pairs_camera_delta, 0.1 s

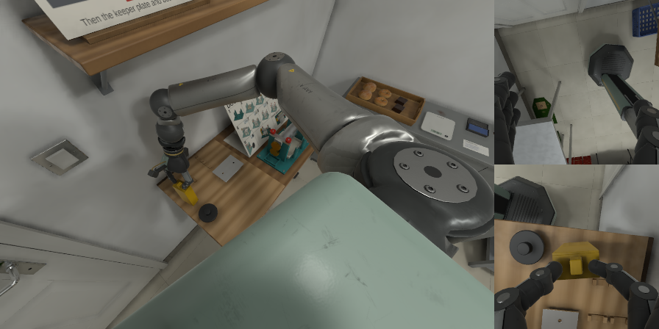R -255 68 665, -15 73 67, -88 -41 24, 28, tips 0 -25 144, 23 102 130, 0 21 145, -23 101 131. L -521 231 74, 1 55 84, 81 -50 31, 126, tips 0 76 145, 23 -74 147, 0 -74 147, -23 -74 147. Base. Head -36 56. Camera 768, 0 -55 -83

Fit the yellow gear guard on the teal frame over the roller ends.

R: position x=-1 y=+5 z=+8 rotation rx=+0.1 ry=+0.0 rz=+0.1 grip=-10 thumb thumb_x=+0 thumb_y=+8 thumb_z=-2 index index_x=+0 index_y=-2 index_z=+2 middle middle_x=+0 middle_y=-11 middle_z=-3 ring ring_x=+0 ring_y=+0 ring_z=-1 | L: position x=+0 y=+0 z=+0 | base forward=+0 left=+0 turn_left=+0.0 | head pan=+0.2 tilt=+0.0
